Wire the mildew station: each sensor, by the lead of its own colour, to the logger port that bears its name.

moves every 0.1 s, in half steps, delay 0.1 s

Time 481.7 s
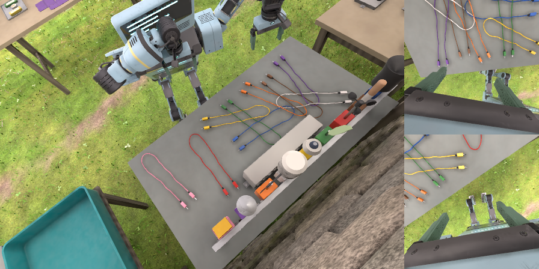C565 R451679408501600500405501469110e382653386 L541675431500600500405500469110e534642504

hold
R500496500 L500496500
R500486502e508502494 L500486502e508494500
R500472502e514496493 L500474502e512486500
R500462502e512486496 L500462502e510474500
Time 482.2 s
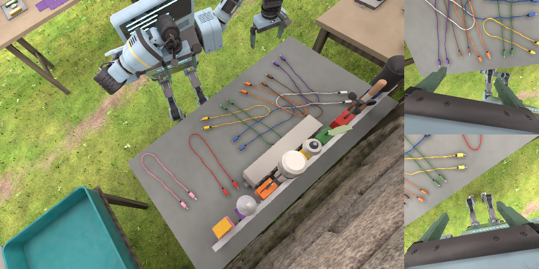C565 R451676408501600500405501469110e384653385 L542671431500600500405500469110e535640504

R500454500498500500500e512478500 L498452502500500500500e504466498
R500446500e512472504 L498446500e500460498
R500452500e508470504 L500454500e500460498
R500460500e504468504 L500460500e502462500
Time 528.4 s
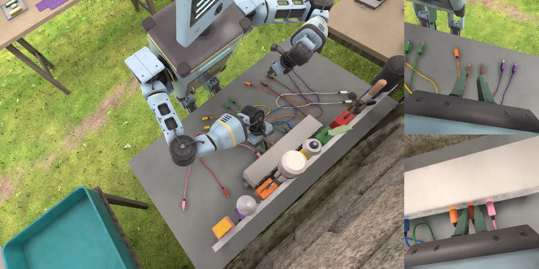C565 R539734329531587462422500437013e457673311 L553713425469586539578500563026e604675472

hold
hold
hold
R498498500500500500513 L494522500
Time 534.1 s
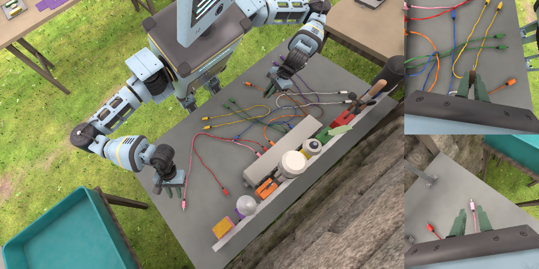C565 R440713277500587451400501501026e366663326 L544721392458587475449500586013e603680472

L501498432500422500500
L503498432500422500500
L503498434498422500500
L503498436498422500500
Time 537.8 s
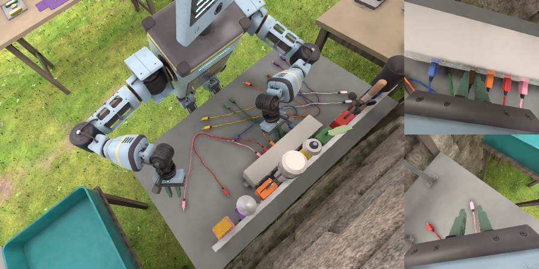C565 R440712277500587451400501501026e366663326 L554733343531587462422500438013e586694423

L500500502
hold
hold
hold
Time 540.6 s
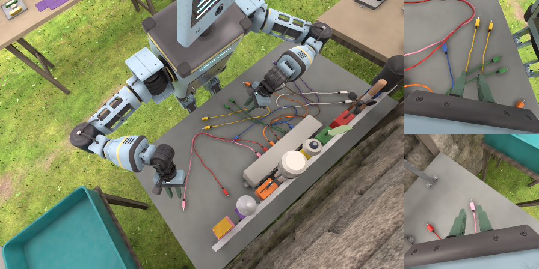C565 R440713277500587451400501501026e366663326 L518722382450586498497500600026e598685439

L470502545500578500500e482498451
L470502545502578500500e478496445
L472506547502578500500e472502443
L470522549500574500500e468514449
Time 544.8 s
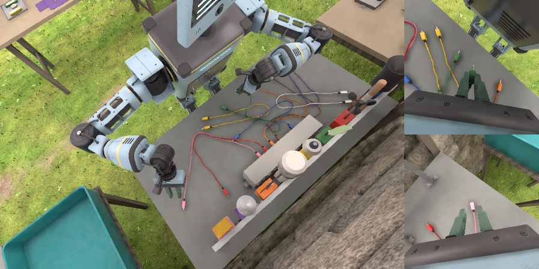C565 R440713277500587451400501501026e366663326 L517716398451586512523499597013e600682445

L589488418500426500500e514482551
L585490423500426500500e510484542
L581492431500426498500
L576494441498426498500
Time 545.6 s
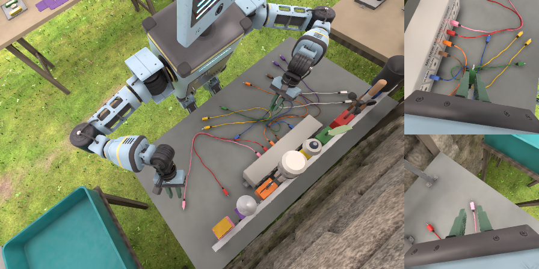C565 R440713277500587451400501501026e366663326 L551713370468586461423499563013e604678460

L547508486500426498500e502494508
L542512496500424498500e502498504
L536512501500424500500e500506496
L532516507500426500500e497512486
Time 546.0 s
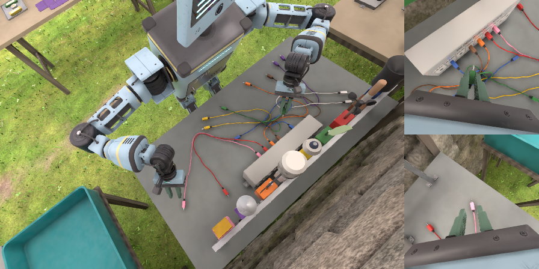C565 R440713277500587451400501501026e366663326 L560715368494586450401500513013e604678460

L532514509500426500500e495512478
L532516511500424500500e493516470
L530524511500426500500e491520464
L528548505500442500500
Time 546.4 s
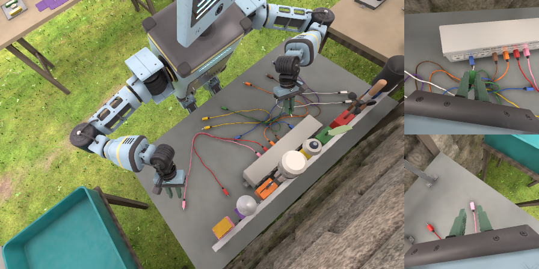C565 R440713277500587451400501501026e366663326 L567718369518586453406500465013e603680456

L524572499500462500500
L518572493500480500500
L510554490
L504530494
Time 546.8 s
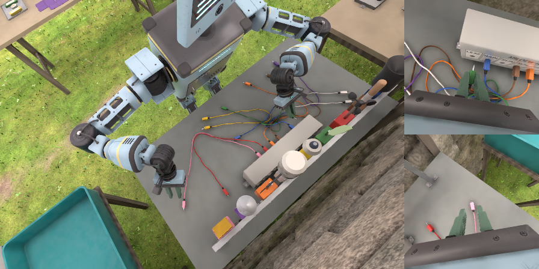C565 R440713277500587451400501501026e366663326 L572730369531587461422500437013e600688453

hold
hold
hold
hold
L512496496
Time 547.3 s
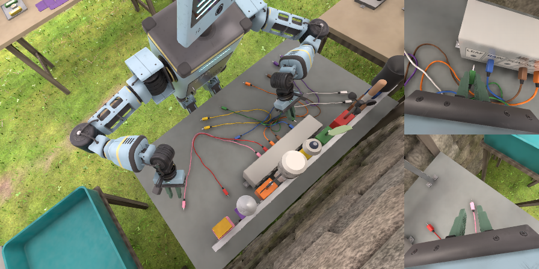C565 R440713277500587451400501501026e366663326 L572734368531587461422500437013e600690453

L524494491
L522496489
L512500489
L506502488
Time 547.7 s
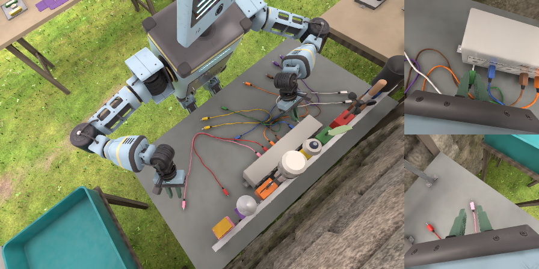C565 R440713277500587451400501501026e366663326 L576733367531587461422500437013e600689453

L506502488
L510500488
L510502488e502492494
L510502490
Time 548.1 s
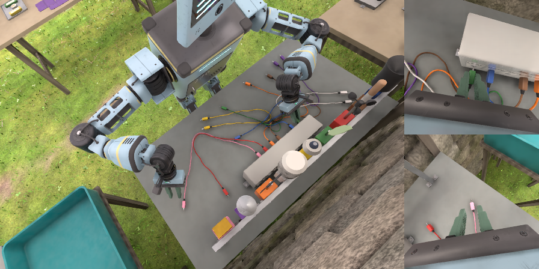C565 R440713277500587451400501501026e366663326 L577734365531587461422500437013e600689452

hold
hold
L515504485
L521506475
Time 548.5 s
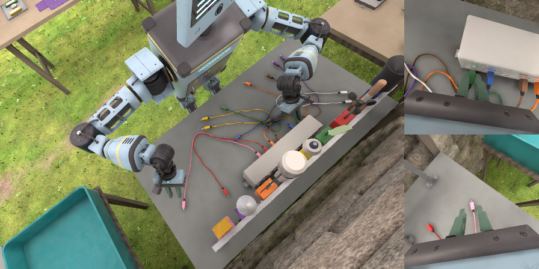C565 R440713277500587451400501501026e366663326 L578734364531587461422500437013e600688451

L521506477
L517506483498500498500
hold
hold
L508504492
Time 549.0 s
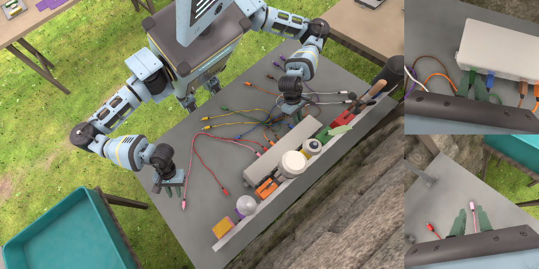C565 R440712277500587451400501501026e366663326 L579734363531587462422500437013e600688451

L502500500
L500498502
hold
L500498500
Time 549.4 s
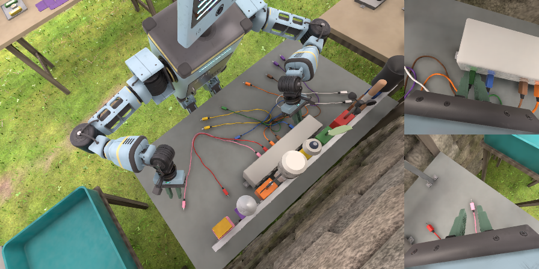C565 R440713277500587451400500501026e366663326 L579734363531587461422500437013e600688451

hold
L500498500500500500513
hold
hold
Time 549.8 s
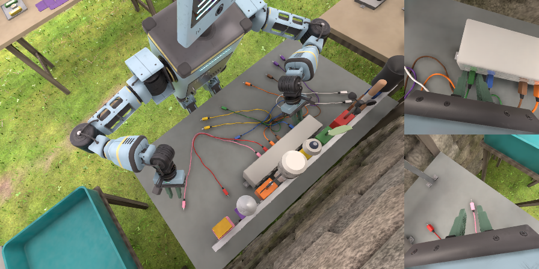C565 R440713277500587451400501501026e366663326 L579733363531587461422500437026e600688451

hold
L498498502
L490476512
L475450521500504500500
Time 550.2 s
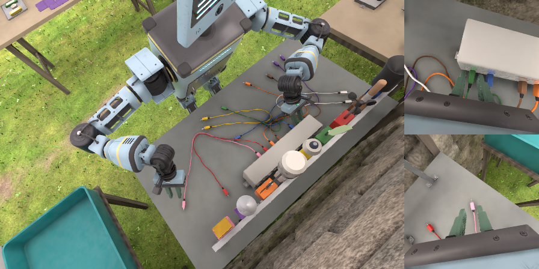C565 R440713277500587451400501501026e366663326 L578733363531587461422500437026e600688451

L447438524498516500500
L419440521500534500500e506474492
L394462510500554500500e501480480
L376484497500568500500
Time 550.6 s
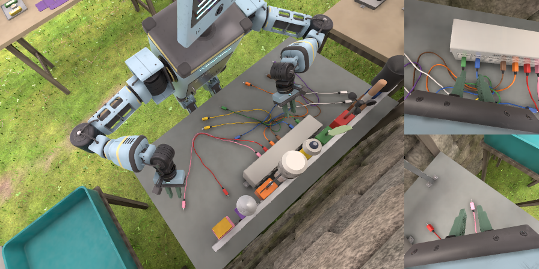C565 R440713277500587451400501501026e366664326 L562720368521586454409500458026e601683450

L368496491502574500500
L366498490502576500500
L366498492500576502500
L366498496500576502500e478498439
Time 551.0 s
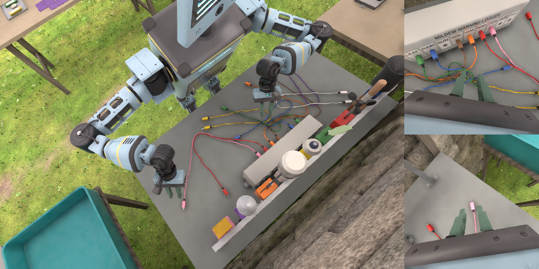C565 R440713277500587451400500501026e366664326 L533719367494586450401500513026e598684439

L368498497500576502500
L368496497500578500500
L368498499500578500500
L370498501500576502500
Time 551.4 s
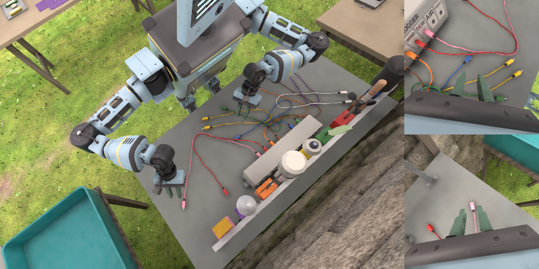C565 R440713277500587451400500501026e366663326 L504718367468587462424500565026e590684422

L372500503500576502500
L378504503500574500500
L396532502500562500500
L420562503500548500500
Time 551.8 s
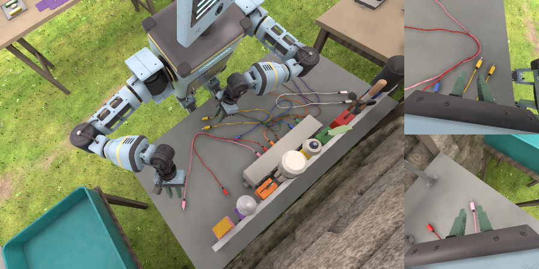C565 R440713277500587451400501501026e366663326 L478721367453587484467500595026e575685405

L456570502500528500500
L488556502e490526502
L502532500e502512506
hold
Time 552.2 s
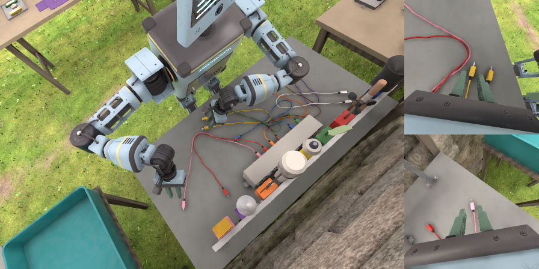C565 R440713277500587451400500501026e366663326 L473733368451587490479500598026e570691404

hold
L500500500
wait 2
L488522502500504502500
L478542503500508502500
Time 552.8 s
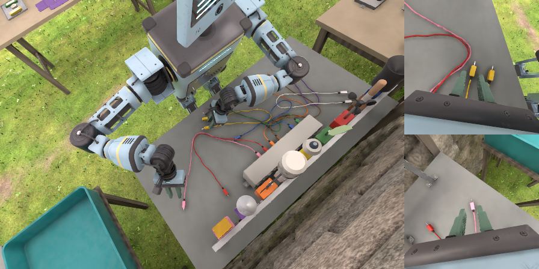C565 R440713277500587451400501501026e366663326 L472733368451587490479500598026e570692404

L476546501
L480534497
L488520500
L498506500
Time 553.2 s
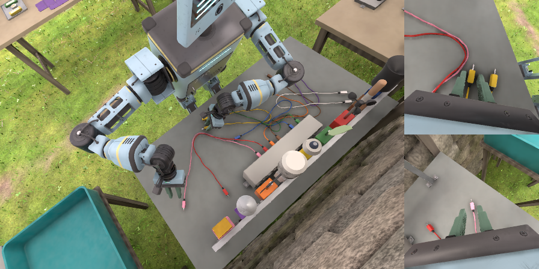C565 R440713277500587451400501501026e366663326 L468742368450586492483499598026e566697403

hold
L500500500500500500474
hold
hold
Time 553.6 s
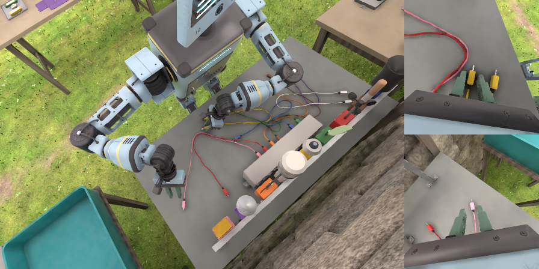C565 R440713277500587451400501501026e366663326 L468742368450586492483500598014e566697403

hold
hold
hold
L500468500
L504434498500498500500
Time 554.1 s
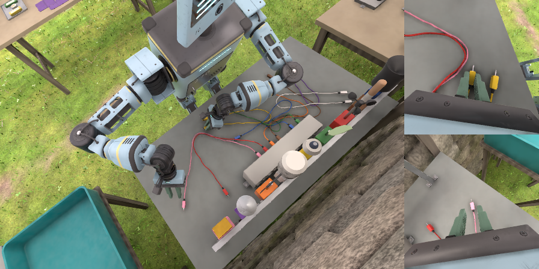C565 R440713277500587451400501501026e366663326 L468740368450586491482499598013e566696403

L518410495500488500500
L538410492500472500500
L571436489500448500500e553462528
L597470484500430500500
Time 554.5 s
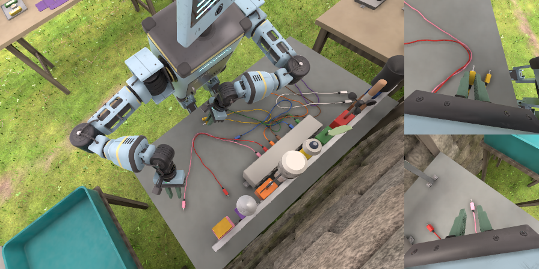C565 R440713277500587451400501501026e366663326 L476723366453586481462500592013e573687404

L611490483500422500500
L615496485500420500500
L615496485500420500500
L617496485500420498500
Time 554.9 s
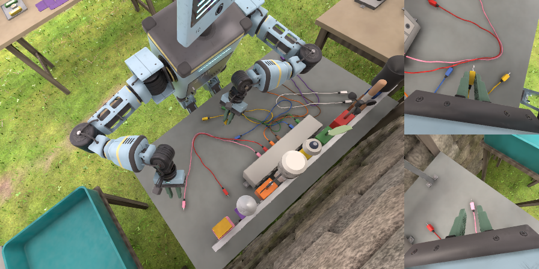C565 R440713277500587451400501501026e366663326 L501721362471586458417499555013e585687417

L617496487500420498500
L617496489500418500500e525496535
L616498491500420500500
L616496491500420500500
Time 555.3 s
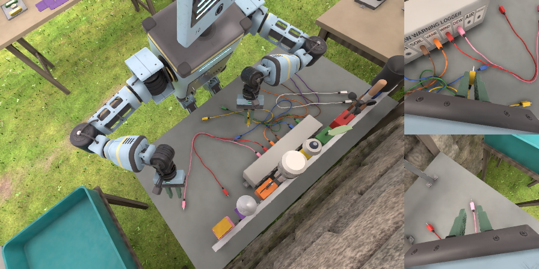C565 R440713277500587451400501501026e366663326 L526720360500586449400499498013e591687426

L616496493500420500500
L614502493500422498500e507498514
L596530492502436498500e504508512
L575558489500454498500e499524514
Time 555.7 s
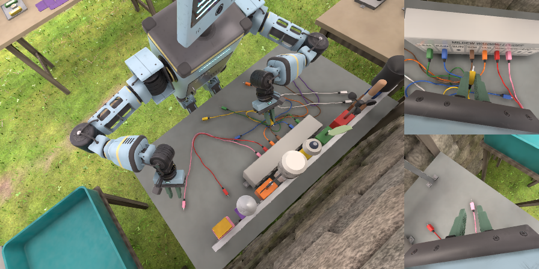C565 R440713277500587451400501501026e366663326 L550722358527587458416500446013e593687430

L545568488500476500500e495530514
L520556489
L504532494
L500512498
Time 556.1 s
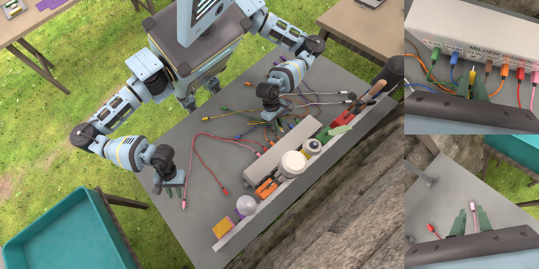C565 R440713277500587451400501501026e366663326 L556734355531587461422500437013e592693432

hold
hold
hold
L512498494
L524496491
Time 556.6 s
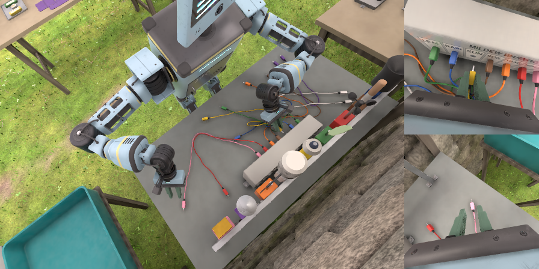C565 R440713277500587451400501501026e366663326 L557734355531587461422500437013e592693432

L522498489
L512500489
L506502488
L506502488
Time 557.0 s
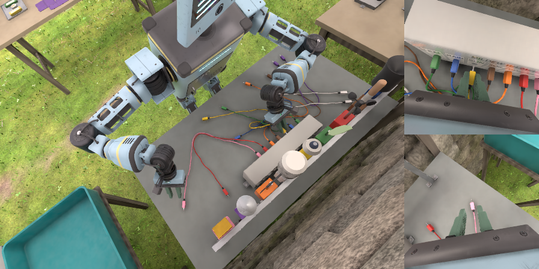C565 R440713277500587451400501501026e366663326 L560733352531587461422500437013e593692433

L510502488
L510500488
L508502490
hold
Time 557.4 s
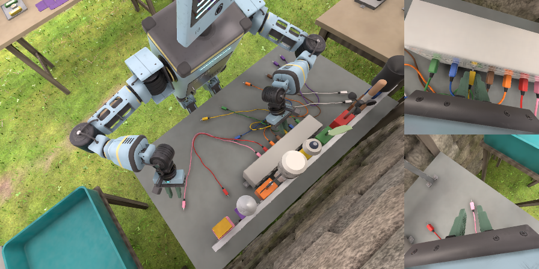C565 R440713277500587451400501501026e366663326 L561734351531587461422500437013e593692432

hold
L513504485
L521506477
L519506477498500498500
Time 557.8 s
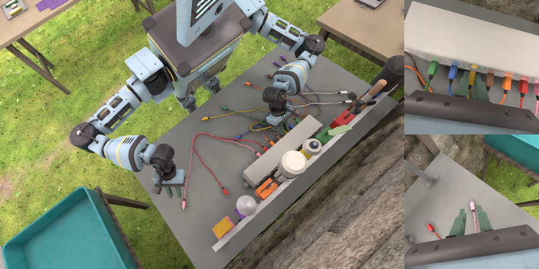C565 R440713277500587451400501501026e366663326 L562734350531587462422500437013e592692432

hold
hold
L506502494
L500500500e504494502
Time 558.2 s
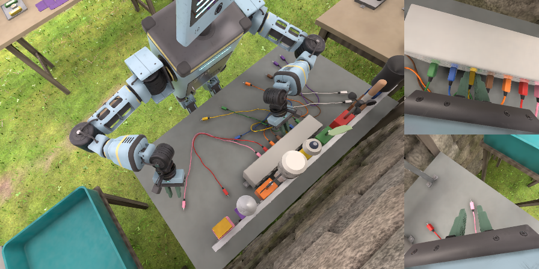C565 R440713277500587451400501501026e366663326 L563734349531587462422500437013e592692431

L498498502
hold
hold
hold
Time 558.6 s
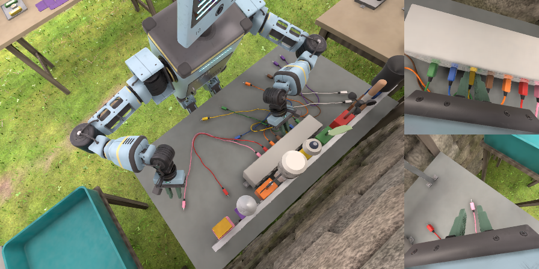C565 R440713277500587451400501501026e366663326 L563734349531586461422500437013e593691432

L498498502500500500513
hold
hold
hold
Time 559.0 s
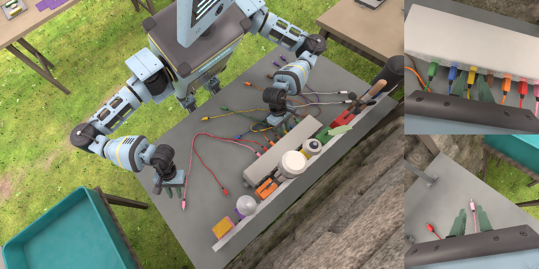C565 R440713277500587451400501501026e366663326 L562733350531586461422500437026e593691432

L498498502
L485482519
L468462541500498500500
L463446561500496500500
L477442571500492500500
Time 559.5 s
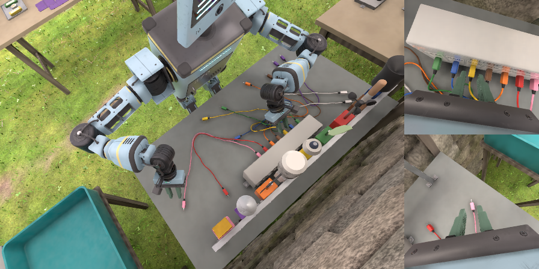C565 R440713277500587451400501501026e366663326 L558728356532586461423500437026e594689433

L531458567500480500500e524478541
L588480558500466500500e531478567
L620494549502460500500e531482581
L628502545502460500500e523486581
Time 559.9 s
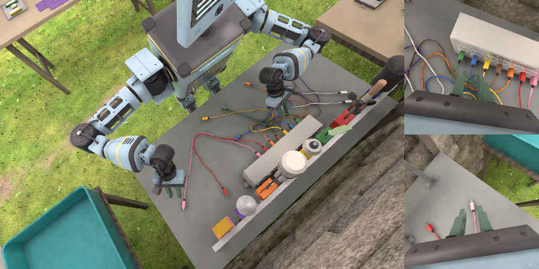C565 R440713277500587451400501501026e366663326 L568720369538586467435500424026e600685445

L628506541500460500500e517488575
L628504541500460500500e513486567
L628504541500460500500e510486558
L628502541500460498500e506486548
